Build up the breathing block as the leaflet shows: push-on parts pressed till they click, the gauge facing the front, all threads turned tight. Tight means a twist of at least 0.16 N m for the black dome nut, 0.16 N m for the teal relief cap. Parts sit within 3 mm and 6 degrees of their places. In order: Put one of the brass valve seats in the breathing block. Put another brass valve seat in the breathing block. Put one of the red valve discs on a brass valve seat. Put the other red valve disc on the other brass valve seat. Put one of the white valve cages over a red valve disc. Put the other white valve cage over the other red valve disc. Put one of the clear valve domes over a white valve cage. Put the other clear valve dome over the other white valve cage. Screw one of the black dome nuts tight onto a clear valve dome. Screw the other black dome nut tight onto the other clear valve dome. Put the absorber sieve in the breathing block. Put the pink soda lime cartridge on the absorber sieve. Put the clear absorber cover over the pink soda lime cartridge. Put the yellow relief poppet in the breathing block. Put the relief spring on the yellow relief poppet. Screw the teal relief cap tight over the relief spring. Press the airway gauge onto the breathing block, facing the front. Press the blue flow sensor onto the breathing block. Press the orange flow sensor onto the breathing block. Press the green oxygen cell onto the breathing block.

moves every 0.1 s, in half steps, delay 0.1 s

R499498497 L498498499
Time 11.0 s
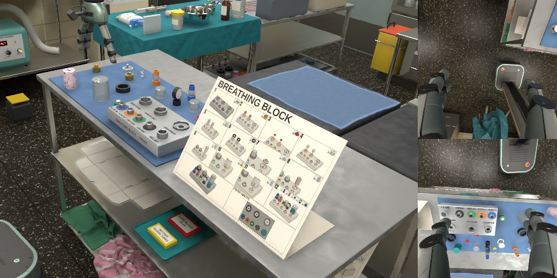C530 R426618562500600500428500570126t500425646i512574647m488574647e399522497 L292618692500600500572500430126t500575645i512426647m488426647e232516664

R499494497 L498494499
R498482499e500480504 L499482497e502482501
R498464499e500464504 L497464497e502466501
R497450497e499454502 L496452498e501456498
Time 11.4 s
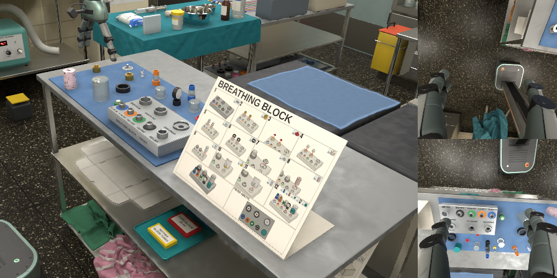C530 R426614562500600500428500570126t500425646i512574647m488574647e398518497 L292615692500600500572500430126t500575645i512426647m488426647e232512664

R497446497e496452500 L496446498e502454496
R496452498e498454504 L498452499e503454499
R499458497e500456504 L498458499e504458500
R499460497e500458504 L498460499e504458502
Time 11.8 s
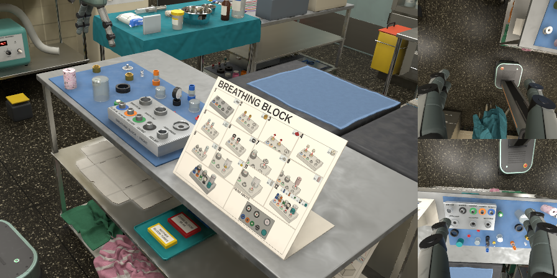C530 R426605562500600500428500570126t500425646i512574647m488574647e398511497 L292605692500600500572500431126t500575645i512426647m488426647e232505664

R498460499e501458503 L498460499e504458502
R498458499e501456503 L497458497e504458502
R497468497e505462504 L497468497e505462504
R497482497e507476505 L496482498e506476507
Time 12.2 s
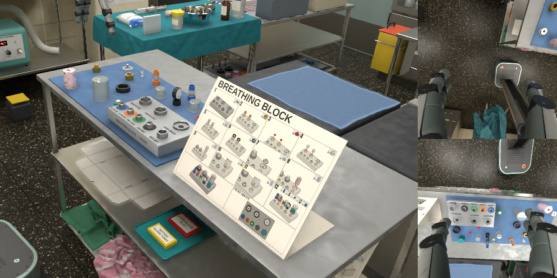C530 R426596562500600500428500570126t500425646i512574647m488574647e398501497 L292596692500600500572500430126t500575645i512426647m488426647e232494664

L498494499
hold
hold
hold
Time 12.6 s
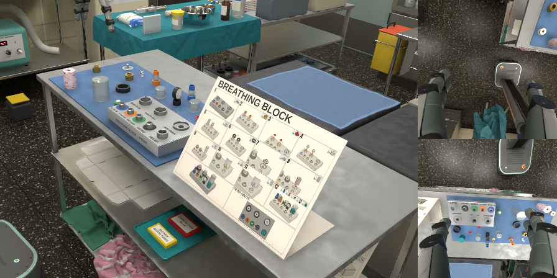C530 R426596562500600500428500570126t500425646i512574647m488574647e399500497 L292596692500600500572500430126t500575645i512426647m488426647e232493665

hold
L497498497
L502500494498498495500
L512504492495494491500
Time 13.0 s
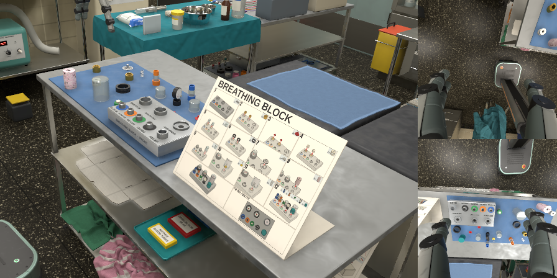C530 R426596562500600500428500570126t500425646i512574647m488574647e399500497 L293596692501600499572499431126t500575645i512426647m488426647e232493665

L520506489493490486500
L527508488491488481500
L535508484489484476500
L542508483486480472500
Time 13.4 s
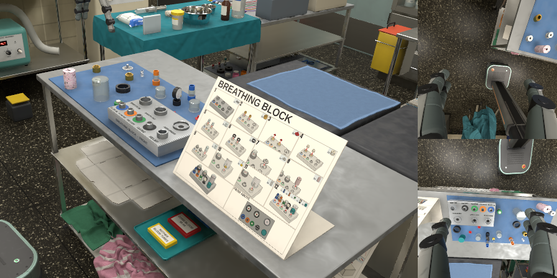C530 R426596562500600500428500570126t500425646i512574647m488574647e399500497 L299598689514599493577485438126t500575645i512426647m488426647e230496667

L548504484483476469500
L556498487482472466500
L561494489480468461500
L564486493479464458500
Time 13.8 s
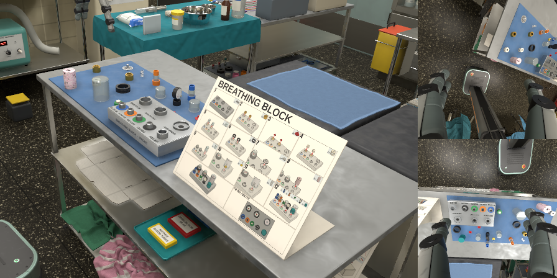C530 R426596562500600500428500570126t500425646i512574647m488574647e399500497 L312598687540590486581458459126t500575645i512426647m488426647e226502670

L562478496479462458500
L560468502479458458500
L559460510479456456500
L554454516481454457500
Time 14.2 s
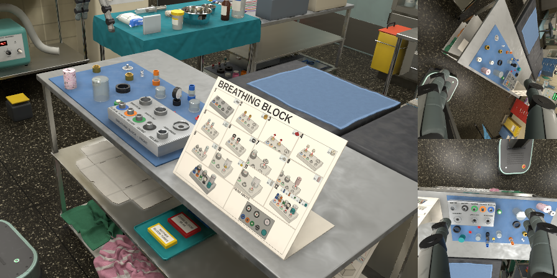C530 R426596562500600500428500570126t500425646i512574647m488574647e399500497 L327592688569571490571430491126t500575645i512426647m488426647e221508671

L543452523482452460500
L534450528481450464500
Re500498504 L522450531482450466500
R499498497 L509456534484448471500
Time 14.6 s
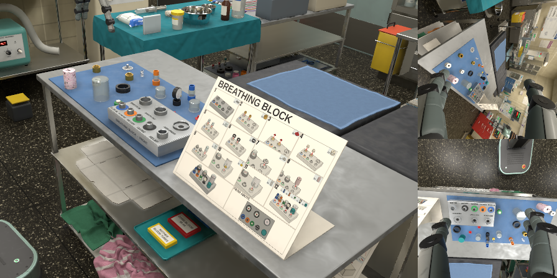C530 R426596562500600500428500570126t500425646i512574647m488574647e398500497 L335581694586550510547415524126t500575645i512426647m488426647e217514671

L494466534483446478500
L480480531481444483500
L467488532479442489500
L453500528475442493500
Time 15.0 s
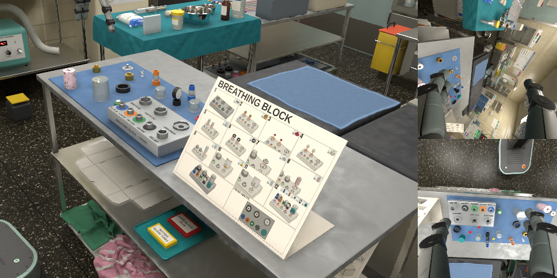C530 R426596562500600500428500570126t500425646i512574647m488574647e399500497 L332576702582543539521416549126t500575645i512426647m488426647e213518671

L442514523470442498500
L431524518463438500500
L425532513457436499500
L420540509450432496500
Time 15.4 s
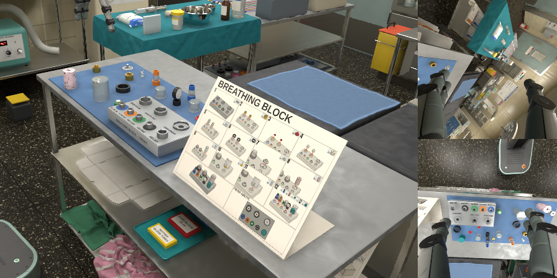C530 R426596562500600500428500570126t500425646i512574647m488574647e399500497 L319582707560555558492432573126t500575645i512426647m488426647e207527671

L421546506446426490500
L421548506440420483500e485564500
L430548505441420479500e480600502
L441548501445422476500e487598499
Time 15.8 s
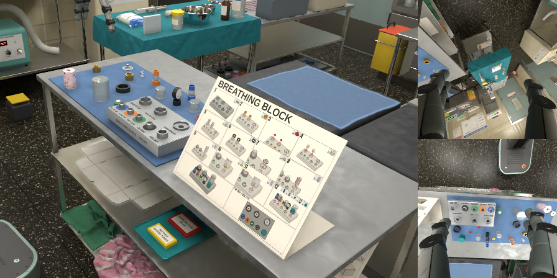C530 R426596562500600500428500570126t500425646i512574647m488574647e399500497 L303593708535575556443470576126t500575645i512426647m488426647e203541671

L445546502450424481500e498580499
L452544499453428482500e503580497
L457544495456432486500e510580496
L461544490460438492500
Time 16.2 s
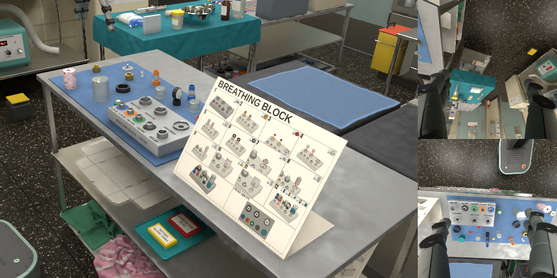C530 R426596562500600500428500570126t500425646i512574647m488574647e399499497 L293603708520589541409501541126t500575645i512426647m488426647e204558670

L463544484463442495500
L468540482466448498500
L472534479470454500500
L475532476471458503500
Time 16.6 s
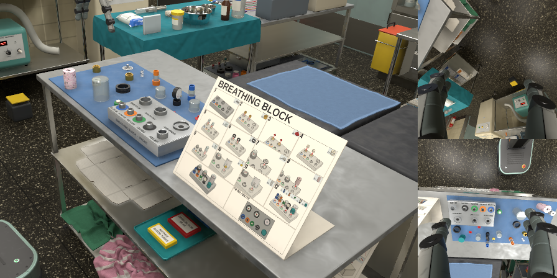C530 R426596562500600500428500570126t500425646i512574647m488574647e399499497 L287611705510596525401509505126t500575645i512426647m488426647e206569669

L478528475474464504500
L484524476479470504500
L487520479481474505500
L490514483485480504500
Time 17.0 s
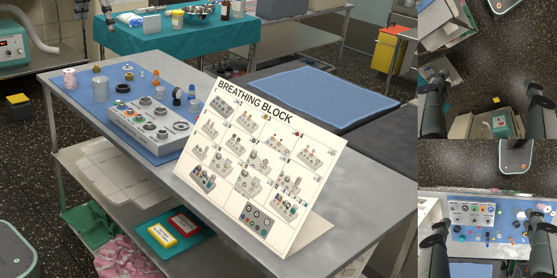C530 R426596562500600500428500570126t500425646i512574647m488574647e399499497 L283618700503600507403504476126t500575645i512426647m488426647e210579667

L491510485488484503500
L492506488492490503500
L495504491495494502500
hold
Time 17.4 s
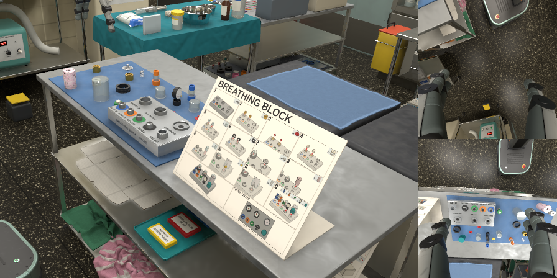C530 R426596562500600500428500570126t500425646i512574647m488574647e399499497 L282620697500600500405500468126t500575645i512426647m488426647e212583667

hold
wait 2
L497498497
L495496496
hold
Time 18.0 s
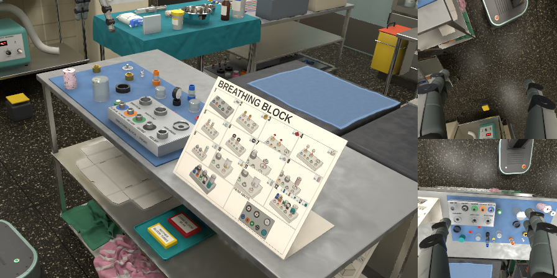C530 R426596562500600500428500570126t500425646i512574647m488574647e399499497 L282620697500600500405500468126t500575645i512426647m488426647e212582667

hold
hold
B501498499
B503492494
B506482485
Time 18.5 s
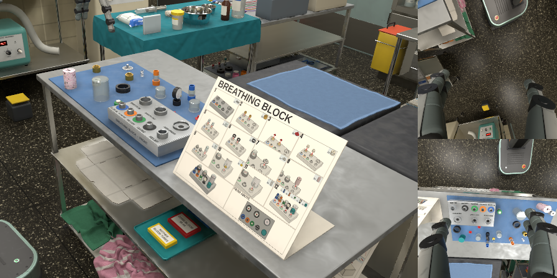C530 R426596562500600500428500570126t500425646i512574647m488574647e400499496 L282620697500600500405500468126t500575645i512426647m488426647e213582667

B509471476
B512461468
B515452461
B517445455
